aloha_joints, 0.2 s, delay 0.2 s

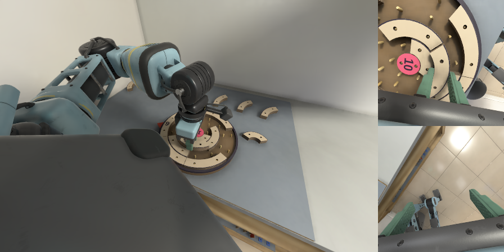R joints 152 73 -90 129 -67 105 -112, 376 -328 181, 0 0 -100, -17 -99 0, 110. L joints 133 65 -90 140 -83 92 17, 362 249 67, 0 0 -100, -85 -53 0, 28. Torso joints 266. Base. Head 52 47. Camera 205 63 405, 42 54 -73, 79 -62 0
[2.317, 1.127, -1.571, 2.445, -1.451, 1.597, 0.304, 0.26, 2.661, 1.282, -1.566, 2.244, -1.176, 1.833, -1.958, 1.00, 0.266, 0.000, 0.000, 0.000, 0.908, 0.819]

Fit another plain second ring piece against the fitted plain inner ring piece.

[2.277, 1.131, -1.592, 2.449, -1.506, 1.574, 0.305, 0.22, 2.661, 1.280, -1.567, 2.242, -1.176, 1.833, -1.957, 1.00, 0.265, 0.000, 0.000, 0.000, 0.907, 0.819]
